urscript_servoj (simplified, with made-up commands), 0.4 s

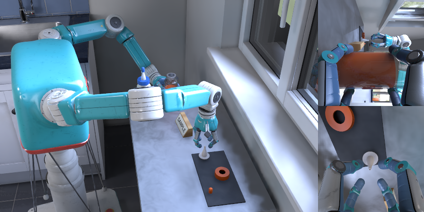R joints 108 71 -113 88 -66 69 97, 522 -371 86, 1 1 -100, -38 92 1, 39, tips 0 -26 123, 26 0 123, 0 26 123, -26 0 123. L joints 92 38 -122 83 -110 -52 68, 523 -5 73, 13 -99 0, 71 9 69, 80, tips 0 48 123, 48 0 124, 0 -45 124, -45 0 124. Torso joints 326. Base. Camera 35 -1300 968, 26 78 -57, 94 -33 -2
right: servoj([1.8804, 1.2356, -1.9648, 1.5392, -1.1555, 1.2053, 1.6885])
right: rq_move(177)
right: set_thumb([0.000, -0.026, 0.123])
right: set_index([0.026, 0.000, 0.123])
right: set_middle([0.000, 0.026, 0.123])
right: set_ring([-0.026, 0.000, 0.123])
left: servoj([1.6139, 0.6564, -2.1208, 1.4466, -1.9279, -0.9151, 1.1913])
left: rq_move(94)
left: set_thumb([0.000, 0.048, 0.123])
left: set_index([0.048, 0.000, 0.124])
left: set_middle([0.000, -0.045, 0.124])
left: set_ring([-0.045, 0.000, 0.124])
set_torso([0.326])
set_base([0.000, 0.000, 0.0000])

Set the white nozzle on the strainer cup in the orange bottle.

right: servoj([1.8714, 1.2303, -1.9656, 1.5399, -1.1599, 1.1943, 1.6929])
right: rq_move(189)
right: set_thumb([0.000, -0.023, 0.123])
right: set_index([0.022, 0.000, 0.122])
right: set_middle([0.000, 0.022, 0.122])
right: set_ring([-0.022, 0.000, 0.122])
left: rq_move(123)
left: set_thumb([0.000, 0.031, 0.121])
left: set_index([0.019, -0.005, 0.118])
left: set_middle([0.003, -0.018, 0.118])
left: set_ring([-0.021, -0.005, 0.119])
